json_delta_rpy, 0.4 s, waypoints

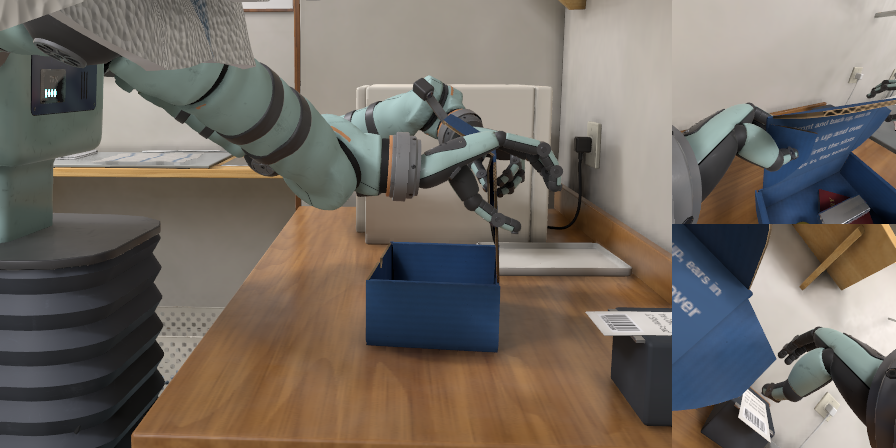R 635 -186 177, 76 6 -64, 64 5 77, 42, tips 13 12 105, 18 66 106, 3 66 105. L 619 71 163, -6 -79 -61, -99 13 -7, 1, tips 12 -29 103, 18 -44 102, 3 -43 106. Base. Camera 546 -1027 298, -12 98 -17, 99 12 0

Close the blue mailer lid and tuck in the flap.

{"right": {"position": {"x": -3.3, "y": 18.6, "z": -0.7}, "rotation": {"roll": 0.0, "pitch": 0.1, "yaw": -1.9}, "grip": 0.51, "index": {"index_x": 0.0, "index_y": 0.2, "index_z": 0.0}, "middle": {"middle_x": 0.0, "middle_y": -0.5, "middle_z": -0.2}}, "left": {"position": {"x": -0.3, "y": -1.4, "z": -2.7}, "rotation": {"roll": 0.1, "pitch": 0.1, "yaw": 0.0}, "grip": 0.00, "thumb": {"thumb_x": 0.3, "thumb_y": -27.9, "thumb_z": -13.9}, "index": {"index_x": -1.3, "index_y": 10.2, "index_z": -5.2}, "middle": {"middle_x": 2.0, "middle_y": 21.0, "middle_z": -15.0}}, "base": {"forward": -0.1, "left": -0.1, "turn_left": 0.0}}
